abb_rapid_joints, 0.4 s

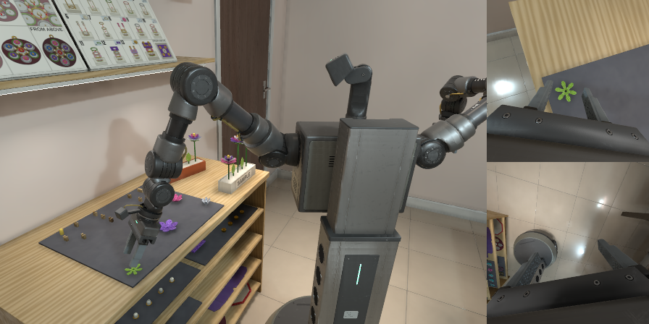R joints -5 128 3 117 -68 32 127, 359 -521 184, 0 0 -100, 0 -100 0, 110. L joints 31 145 -132 118 -3 -11 -2, -211 681 59, -26 39 -88, 84 54 -1, 57. Torso joints 601. Base. Camera -932 370 654, 92 -1 -38, -1 -100 1
T_ROB_R: MoveAbsJ [-5.0,127.7,3.4,117.4,-68.2,31.5,126.5], vmax, fine, tool0;
T_ROB_R: g_MoveTo 110.0;
T_ROB_L: MoveAbsJ [30.9,145.2,-131.9,118.3,-2.9,-11.5,-1.8], vmax, fine, tool0;
T_ROB_L: g_MoveTo 57.1;
Set_torso [600.7];
Set_base [0.0,0.0,0.0];

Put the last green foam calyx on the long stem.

T_ROB_R: MoveAbsJ [-5.0,127.7,3.4,117.5,-68.2,31.5,126.6], vmax, fine, tool0;
T_ROB_L: MoveAbsJ [31.2,144.9,-132.9,117.9,-1.7,-11.1,-2.1], vmax, fine, tool0;
Set_base [0.0,-0.1,0.0];
